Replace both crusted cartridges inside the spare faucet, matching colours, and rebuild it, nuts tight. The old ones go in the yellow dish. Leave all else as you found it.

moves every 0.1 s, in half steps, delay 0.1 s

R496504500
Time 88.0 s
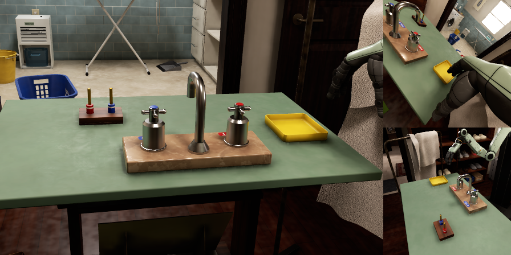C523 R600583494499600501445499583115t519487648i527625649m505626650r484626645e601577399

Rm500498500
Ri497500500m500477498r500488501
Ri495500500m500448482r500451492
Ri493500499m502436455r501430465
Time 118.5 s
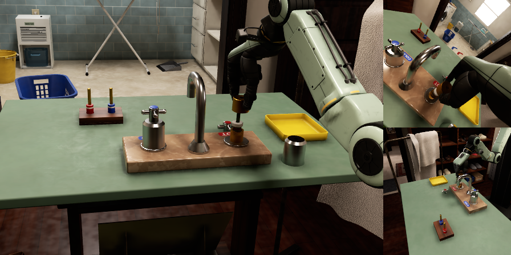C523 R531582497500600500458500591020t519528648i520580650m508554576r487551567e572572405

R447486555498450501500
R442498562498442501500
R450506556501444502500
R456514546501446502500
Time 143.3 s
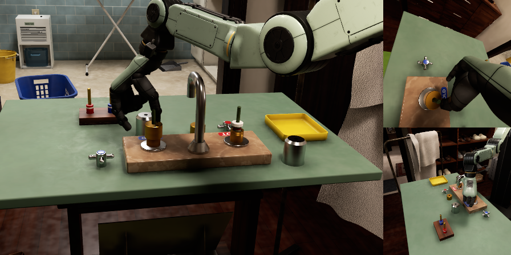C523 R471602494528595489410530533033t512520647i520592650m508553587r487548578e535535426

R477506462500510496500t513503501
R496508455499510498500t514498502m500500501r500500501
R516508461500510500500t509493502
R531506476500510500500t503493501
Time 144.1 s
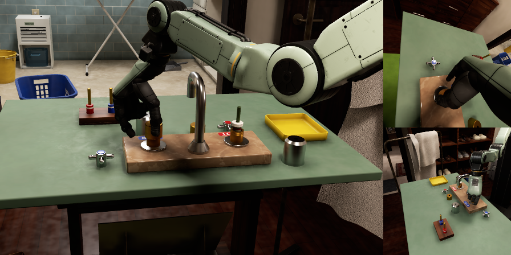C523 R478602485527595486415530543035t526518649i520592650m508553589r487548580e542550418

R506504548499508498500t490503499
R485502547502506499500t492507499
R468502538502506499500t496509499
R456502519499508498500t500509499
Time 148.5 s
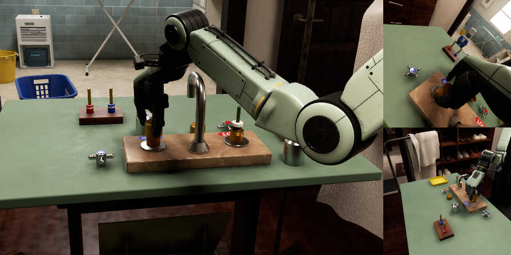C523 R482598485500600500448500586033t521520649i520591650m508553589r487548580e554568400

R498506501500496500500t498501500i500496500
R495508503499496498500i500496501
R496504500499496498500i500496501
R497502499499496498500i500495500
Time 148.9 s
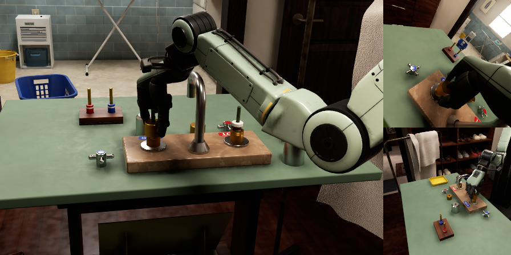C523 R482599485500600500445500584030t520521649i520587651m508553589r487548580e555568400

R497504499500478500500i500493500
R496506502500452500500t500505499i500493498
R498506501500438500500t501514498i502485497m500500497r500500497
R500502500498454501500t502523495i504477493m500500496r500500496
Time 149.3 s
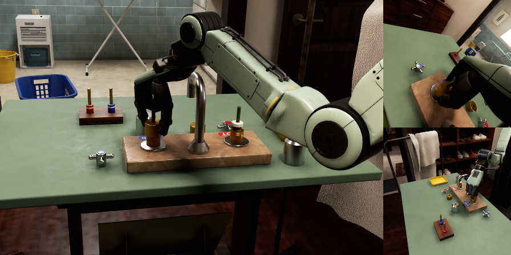C523 R482598485500600501422500563023t520526648i520582650m508553589r487548579e556567404

R499498498497480499500t502525494i504473492
R499498498i504474491m500500496r500500496
Rt502525494i505472491m500500496
Rm500500496r500500497
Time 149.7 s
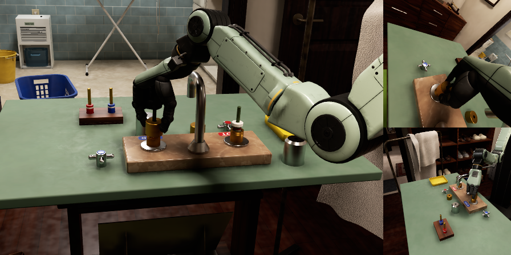C523 R482598485500600500417500556020t519528648i521581650m508553583r487548574e557567405

Rm500500496r500501497
R497502499
R497482499t504525493i502473491m500500496r500501497
R497454499
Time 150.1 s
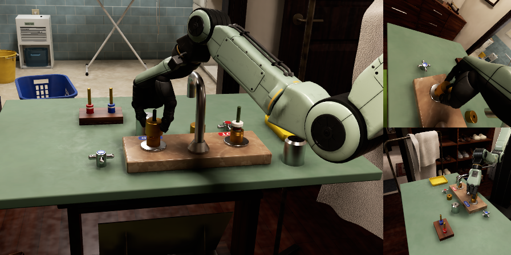C523 R482596485500600500417500556020t518528648i522580650m508553579r487549571e556566406

R497438499t505526493m500501497r500501497
R496436500500500500500
R477450489
R453472472r499501499
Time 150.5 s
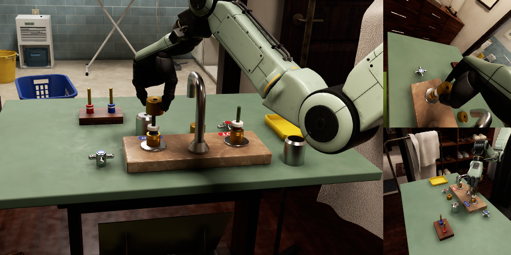C523 R481582484500600500417500556021t519527648i520580650m508554576r487550568e553563408

R432494458
R419514449
R417526445
R418526447
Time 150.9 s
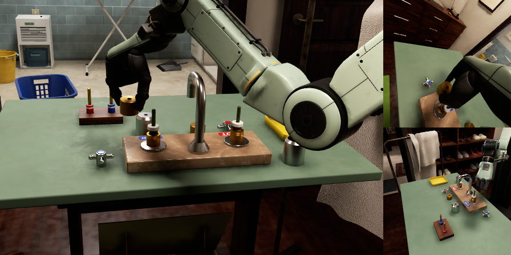C523 R464583473500600500417500556021t519527648i520580650m508554576r486551567e545561404

R422532451
R427542456
R438554461
R449562469
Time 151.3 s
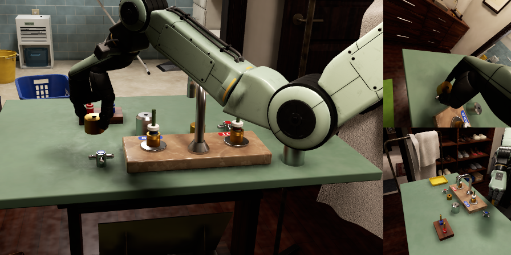C523 R449592463501600500417501556021t519527648i520580650m508554576r486551567e538559399

R461568479
R471572487
R484574495
R491574500
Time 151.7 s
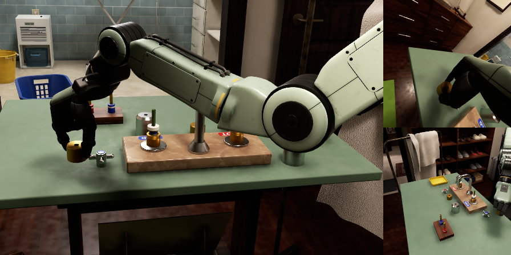C523 R443606458501600500417501556021t519527648i520580650m508554576r486551567e537559397

R495556503
R496534502t504524494i504476493
R496518502t502511498i502489497
R496512502t499500500i500500499
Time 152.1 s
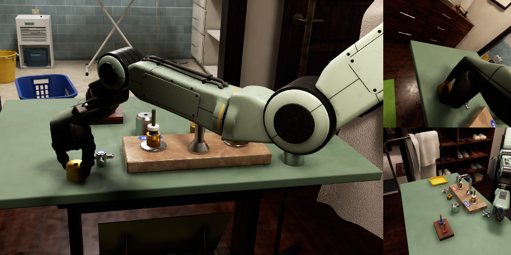C523 R443614458500600500417500556021t520527648i520580650m508554576r486551567e537560397

Rt500499500i500501500
Rt500499500
Ri499500500
Rt500498500i500501500
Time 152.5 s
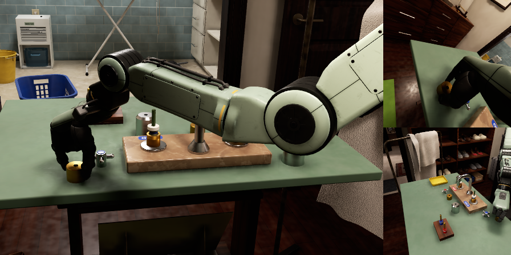C523 R443614458500600500417500556024t520525648i520583650m508554576r486551567e537560397

Rt500494500i500506500m500499502r500499502
Rt500493500i500509500m500499507r500499506
Rt500496500r501499506
Rt500500501i500503500m500500507r501499507
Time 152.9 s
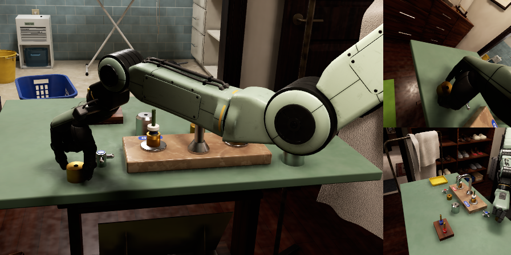C523 R443614458500600500417500556034t519519648i520591650m508553582r486550572e537560397

R495508503t500501500m500500507r500499506
R496508504t500501500r500499505
Rm500500504r500499503
hold
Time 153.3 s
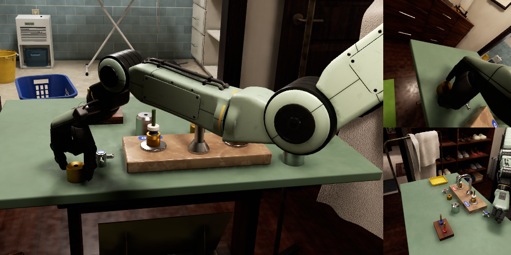C523 R443615459500600500417500556032t520520649i520591650m508552589r487548579e537560397

Rr500500501
hold
R495496503t500502500i500498500
R495470503t500505500i500495500
R501446506
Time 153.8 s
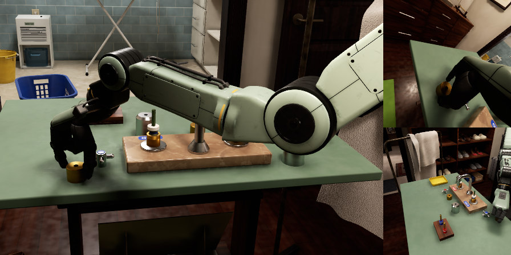C523 R443611459500600500417500556030t520522649i520589650m508552590r486549580e537560397

R516440514t500505500i500495500
R535444525t500501500i500499500
R553452539t500507499i500493499m500500498r500500499
R564460549t500501500i500499500m499500500r500499500
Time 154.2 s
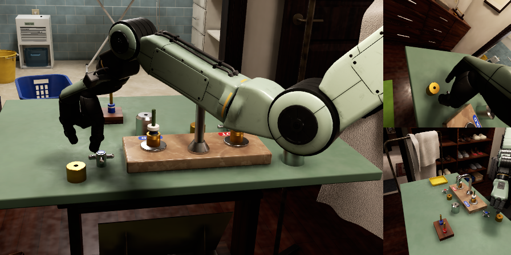C523 R451597464499600500417499556023t520527649i520585650m508552589r486549579e541561399

R572464556t500503500i500497500r500499500
R577466556t500499500i500502500m500500501r500500501
R578468555
R577468556
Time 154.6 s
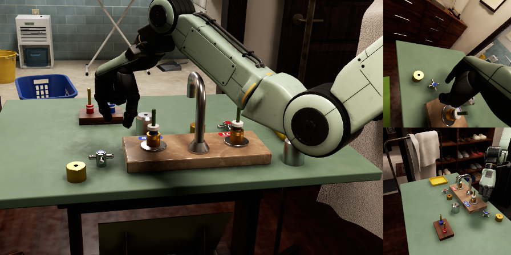C523 R468588476499600500417499556021t520528648i520584650m508552589r487548580e548563404

R577466556
R569472549
R537486529
hold
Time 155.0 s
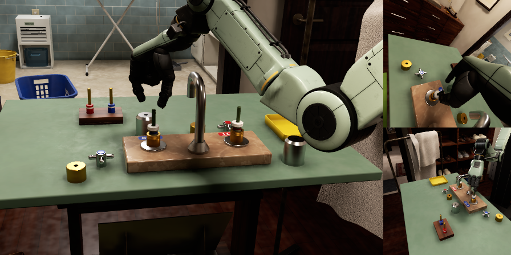C523 R482582486499600500417499556021t520528648i520584650m508552589r487548580e554563409

hold
hold
hold
R498504501
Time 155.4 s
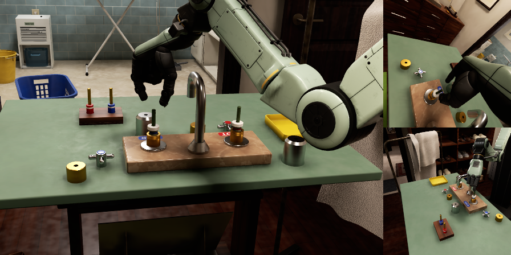C523 R482582485500600500417500556021t520528648i520584650m508552589r487548580e553563409

R498504501
hold
hold
R497524499
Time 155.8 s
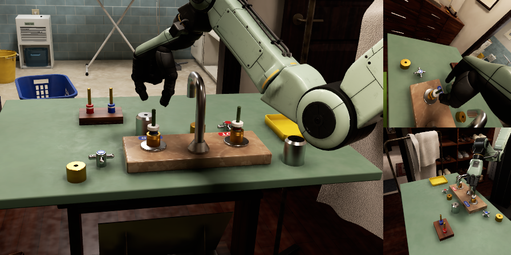C523 R482582486500600500417500556021t520528648i520584650m508552589r487548580e553563409

R498544501
R498554501
R498554501t500501500
R497552499t500503500i500497500
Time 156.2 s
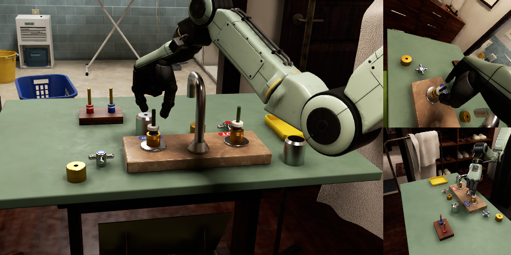C523 R482592486500600500417500556021t520528648i520585650m508552589r486548580e556565407

R496548500i500498500r500500499
R498534501t499500500i499501500
R498520501t500502500i500498500
Rt500503500i500497500
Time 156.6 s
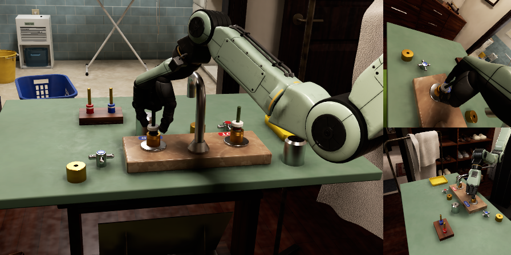C523 R482599486500600500417500556019t519530648i520584650m508552589r487548579e557567406

Rr500500501
R497504499t500503500i500496500
Rt499503500i500496500
hold
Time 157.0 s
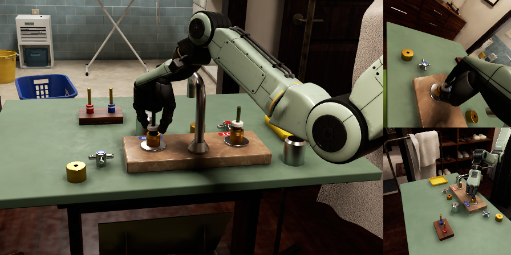C523 R482599486500600500417500556012t520534648i520579650m508552589r486548580e557567405

Rt500503500i501496500
Rt501500500i500499500r500500499
Rt501504499i501495499m500500498r500500498
R496500500t501508498i501492498m500500496r500500496
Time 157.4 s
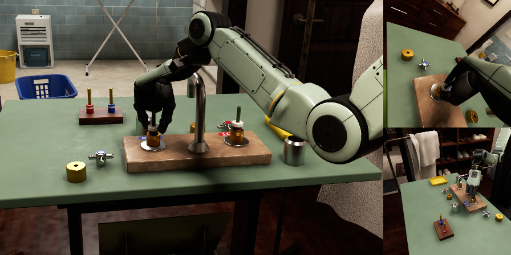C523 R482599486500600500417500556011t520535648i521578650m508552589r486548579e557567405

R496478500t501509498i501491498
R496454502t501510498i501491498m500500496r500500496
R498444501m500500496r500500497
R497444499m500500496r500500497
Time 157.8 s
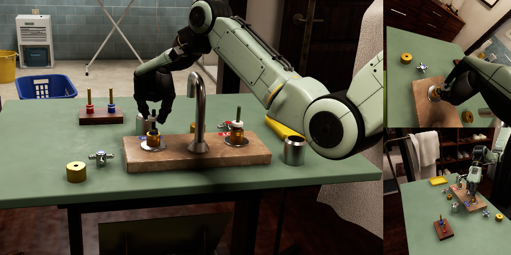C523 R482590486500600500417500556009t520536648i521577650m508553584r487548574e555565407

R496444500m500500496r500501497
R496450500
R496470500m500500496r500501497
hold
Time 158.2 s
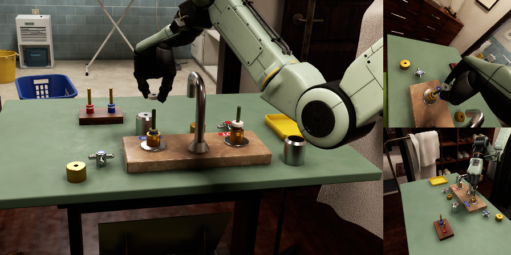C523 R482579486500600500417500556009t520536648i521577650m508553579r486550571e553562410

Rm500501497r500501497
hold
hold
Rm500501499r500501499
B503500500
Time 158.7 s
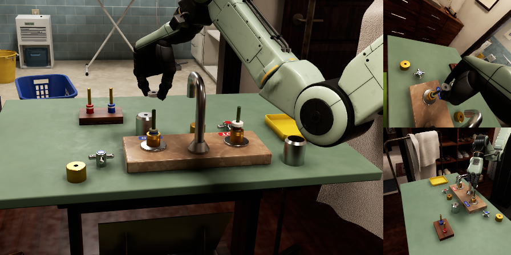C523 R482579486500600500417500556010t520536648i521577650m508554576r486551568e552562410

B512500500
R496506502 B524500500
B535500501
B544500501
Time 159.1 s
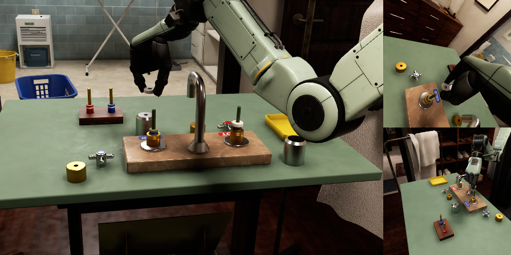C523 R477578492500600501417499556010t520536648i521577650m508554576r486551568e547562418

B550500501
B553500501
B552500501
B548500500
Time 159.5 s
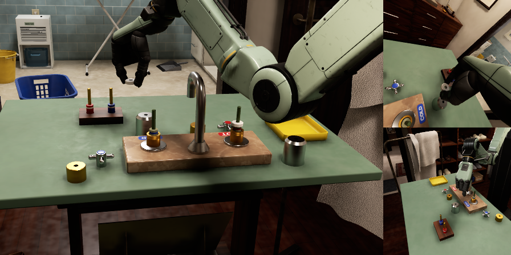C523 R464579513500600500417500556010t520536648i521577650m508554576r486551568e535562438

B542500500
B533501507
B521501506
B508501499
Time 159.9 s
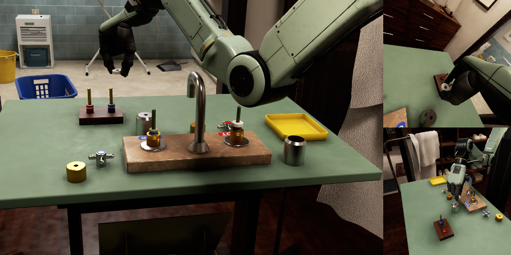C523 R454577521501600501416500555010t520536648i521577650m508554576r486551568e526561450

hold
hold
hold
hold
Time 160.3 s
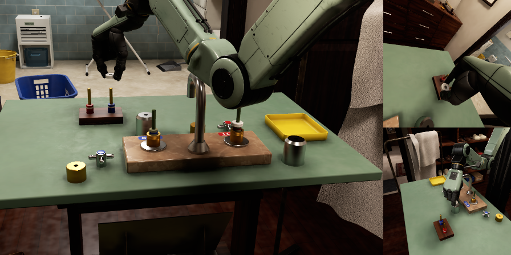C523 R453579524501600500417501556010t520536648i521577650m508554576r486551568e529563451

hold
hold
hold
hold
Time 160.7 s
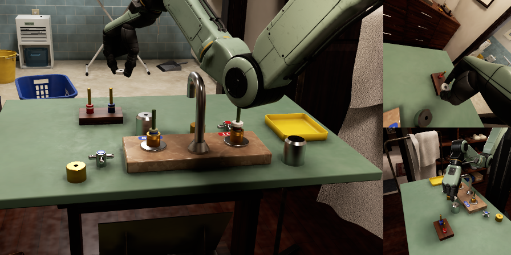C523 R458578525499600500417499556010t520536648i521577650m508554576r486551568e529562451

hold
R468524534 B500500500
R454536565
R452538575
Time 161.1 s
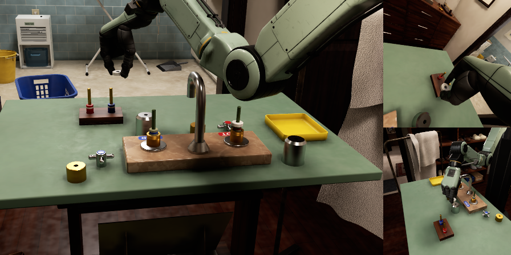C523 R453581531500600499417501556010t520536648i521577650m508554576r486551568e524557455

R456538573502500499500
R465540564
R477540552
R491526531
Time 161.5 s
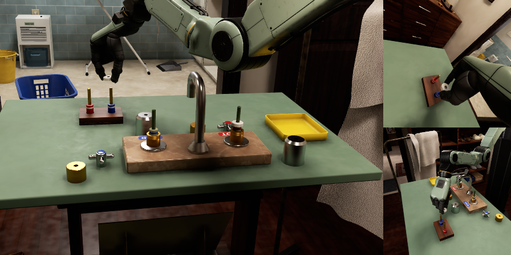C523 R445590543502600499417502555010t520536648i521577650m508554576r486551568e519547464

hold
hold
R516494505
hold
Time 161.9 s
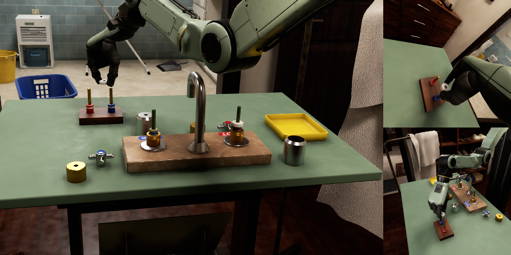C523 R444591545501600500417501556010t520536648i521577650m508554576r486551568e522550464

hold
hold
R490506498499500498500
hold
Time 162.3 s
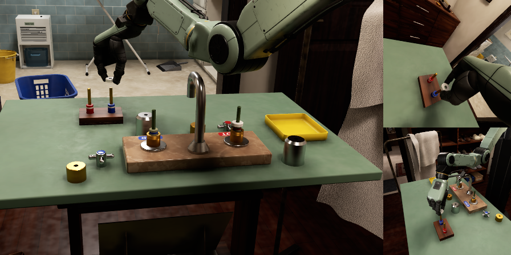C523 R447590545500600500417500556010t520536648i521577650m508554576r486551568e522549464

hold
hold
hold
hold
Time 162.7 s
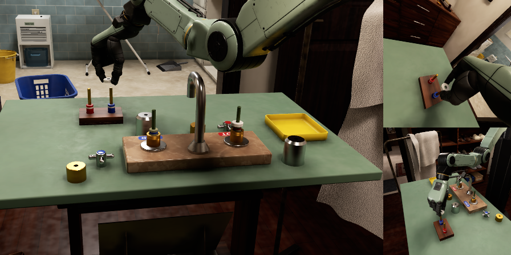C523 R446590545501600500417501556010t520536648i521577650m508554576r486551568e522549464

hold
hold
hold
hold
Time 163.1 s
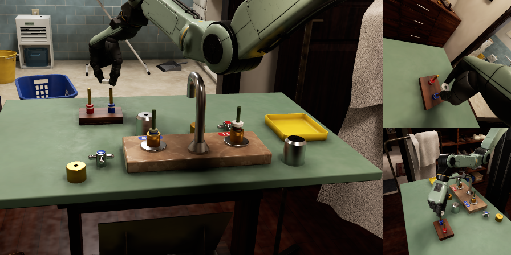C523 R445590545501600500417501556010t520536648i521577650m508554576r486551568e523550464

hold
hold
hold
hold
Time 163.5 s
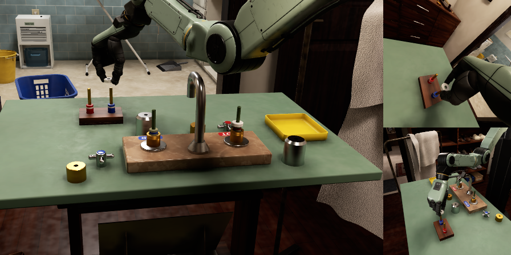C523 R446590545501600500417501556010t520536648i521577650m508554576r486551568e523550464

hold
hold
hold
hold
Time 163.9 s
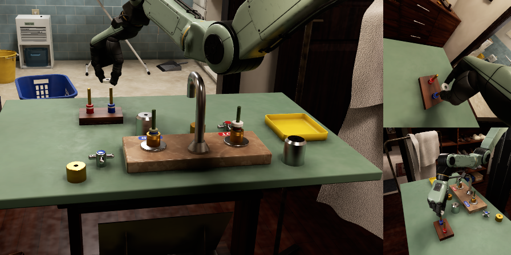C523 R446590545501600500417501556010t520536648i521577650m508554576r486551568e523550464

hold
hold
hold
hold
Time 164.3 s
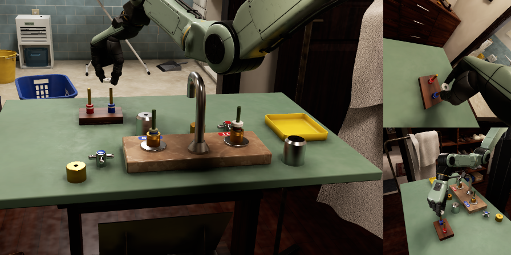C523 R446590545501600500417501556010t520536648i521577650m508554576r486551568e523550464

hold
R504516504
R509530509
R507528505
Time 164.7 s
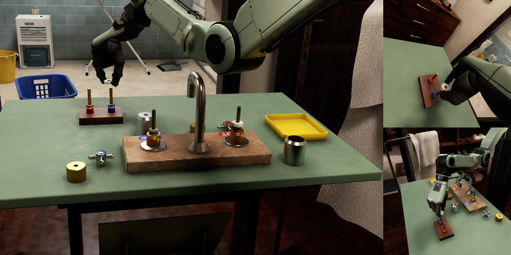C523 R447593546501600500417501556010t520536648i521577650m508554576r486551568e523550464

R501518502
R500512500
R500510500
hold
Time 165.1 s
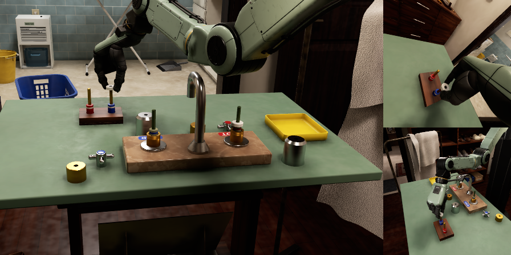C523 R448596546501600500417501556010t520536648i521577650m508554576r486551568e524550464

R498504501
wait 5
R500502500
hold
hold
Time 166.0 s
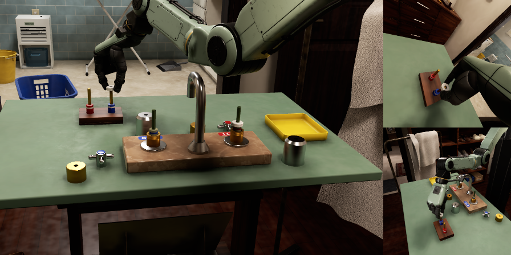C523 R448596546501600500417501556010t520536648i521577650m508554576r486551568e524551464

hold
R497520499
R497538499
R500546500
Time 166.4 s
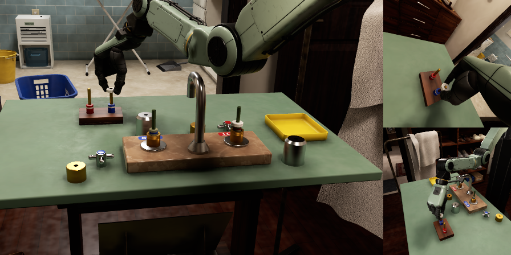C523 R448600546501600500417501556010t520536648i521577650m508554576r486551568e524551463

R500542500
R500530500
R498518501t501506498i501493498
R498510501t500502499i500497499
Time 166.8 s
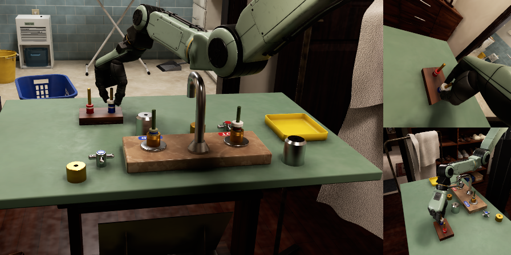C523 R448606546501600500417501556010t520536648i521577650m508554576r486551568e524551463

R498508501t500499500i500501500
hold
Ri500501500
Rt500499500i500501500
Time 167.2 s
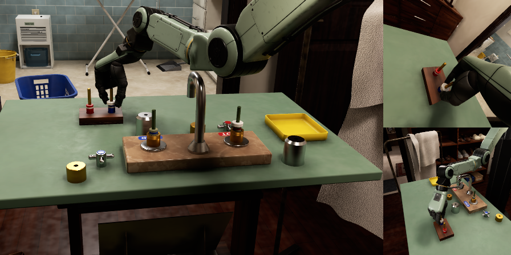C523 R448607546501600500417501556013t520535648i521578650m508554576r486551568e524551463

Rt500497500i499503500
Rt500493500i499507500m500499504r500499503
Ri499506500m500498508r500498507
Ri500503500m500498509r500497508
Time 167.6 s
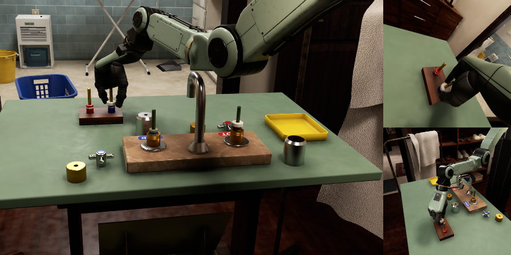C523 R448607546501600500417501556021t519529648i520584650m508553580r487550571e524551463

R499498498m500499508r500498508
R497472499m500500503
R498446501t500502500i500497500m499501505r500500504
R500434500t500505500i500494500
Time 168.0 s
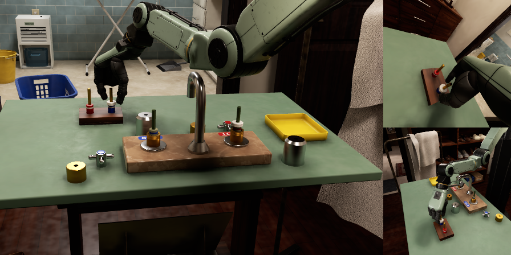C523 R448600546501600500417501556021t519528648i520585650m508552587r487548579e524551463

R503436492t500504500r500500501
R514452471t500504500i501494500m500500501
R527474446t500503500
R537486430t500503500
